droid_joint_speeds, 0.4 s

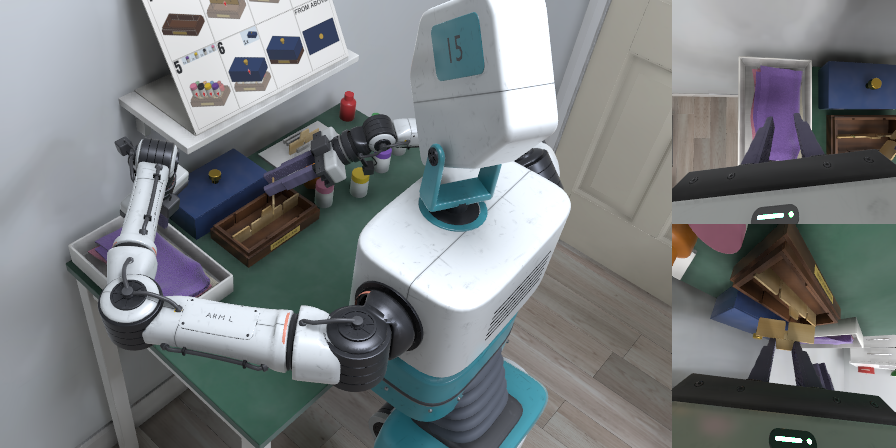R joints 48 58 -60 116 -122 35 12, 545 -121 127, 60 59 -54, -70 71 0, 30. L joints 87 34 -83 85 78 -79 -122, 602 150 142, 30 -12 -95, 10 -98 15, 37. Torso joints 327. Base. Camera -263 754 1194, 41 -58 -70, -76 -64 8

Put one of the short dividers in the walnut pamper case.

[0.26, -0.27, -0.25, -0.35, 0.78, -0.05, -0.93, 1.00, 0.00, 0.00, 0.00, 0.00, 0.00, 0.00, 0.00, 0.71, 0.000, 0.000, 0.000, 0.000]
